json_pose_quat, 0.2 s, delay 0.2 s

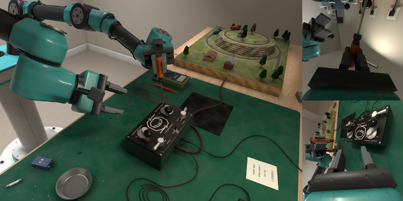R 927 -160 149, 56 66 -50, 25 -71 -66, 44. L 961 -1 193, 48 -88 -3, 87 47 16, 17. Camera 1196 -489 465, -37 71 -60, 87 49 4
{"right": {"position": [0.927, -0.160, 0.149], "rotation": [0.382, -0.866, -0.002, -0.323], "gripper": 0.044}, "left": {"position": [0.961, -0.001, 0.193], "rotation": [0.626, 0.413, 0.585, -0.308], "gripper": 0.017}}

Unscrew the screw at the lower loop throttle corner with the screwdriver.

{"right": {"rotation": [0.383, -0.865, -0.002, -0.323]}, "left": {"position": [0.961, 0.000, 0.186], "gripper": 0.000}}
